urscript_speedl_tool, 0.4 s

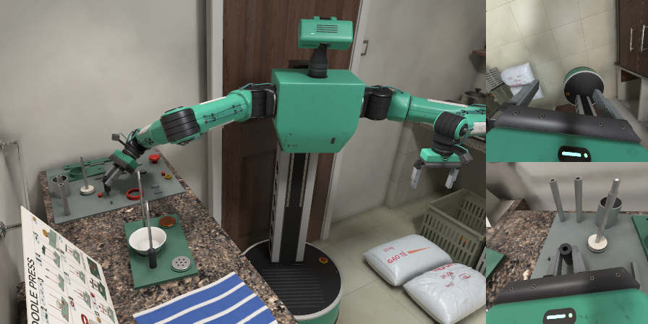R -482 741 1192, -56 56 -60, -73 0 68, 20. L 640 625 1045, 0 100 0, -100 0 -7, 110. Base. Camera 814, 2 47 88, 100 -3 0

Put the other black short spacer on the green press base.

speedl(in_tool([0.091, -0.131, -0.106, 0.17, -0.01, -0.11]), a=5) # right
rq_move(255) # right
speedl(in_tool([0.000, 0.000, 0.000, 0.00, 0.00, 0.00]), a=5) # left
rq_move(0) # left
set_base([0.000, 0.000, 0.000])
